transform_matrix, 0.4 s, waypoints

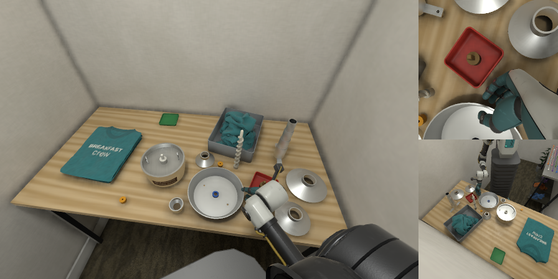R 341 -320 63, 74 30 -61, -35 -60 -72, 22, tips 15 28 124, 21 65 125, 4 65 125, -12 66 122, -28 68 109. Base. Head -23 46. Camera 63 -36 751, 64 -27 -72, -39 -92 0
matrix: 0.579 -0.353 0.735 0.341 -0.744 -0.598 0.299 -0.320 0.334 -0.720 -0.608 0.063; gripper: 0.022; thumb: 0.015 0.028 0.124; index: 0.021 0.065 0.125; middle: 0.004 0.065 0.125; ring: -0.012 0.066 0.122; little: -0.028 0.068 0.109
base: 0.000 0.000 0.000
head: -0.399 0.799

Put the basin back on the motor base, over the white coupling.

matrix: 0.578 -0.352 0.736 0.351 -0.745 -0.597 0.299 -0.302 0.334 -0.721 -0.607 0.031; gripper: 0.012; thumb: 0.015 0.034 0.124; index: 0.021 0.061 0.125; middle: 0.004 0.060 0.125; ring: -0.012 0.061 0.122; little: -0.028 0.063 0.109
head: -0.397 0.799
